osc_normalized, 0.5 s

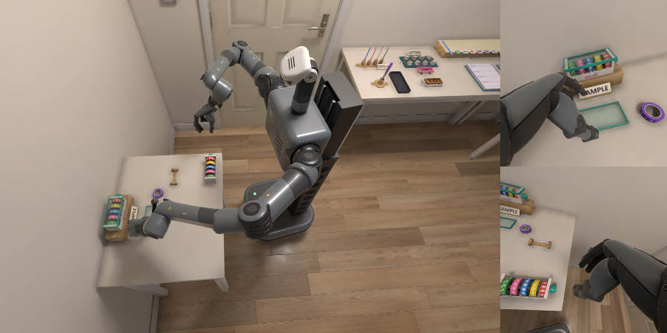R 405 -172 156, 2 35 -93, 85 -49 -17, 37, tips 16 20 123, 26 74 125, 6 73 124, -13 40 67. L 733 167 64, -9 -42 -90, -100 7 7, 49, tips 16 -2 124, 28 -91 125, 6 -44 75, -13 -40 67. Base. Camera 439 606 1105, -16 -48 -86, -96 27 3

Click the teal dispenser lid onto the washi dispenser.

[0.000, 0.000, 0.000, 0.000, 0.000, 0.000, 0.22, 0.000, 0.000, 0.000, 0.000, 0.000, 0.000, 0.000, 0.000, 0.000, 0.000, 0.000, 0.000, 0.009, 0.001, -0.063, 0.000, 0.000, 0.000, -0.03, 0.000, 0.000, 0.000, 0.000, 0.000, 0.000, 0.000, 0.000, 0.000, 0.000, 0.000, 0.000, 0.000, 0.000, 0.000]
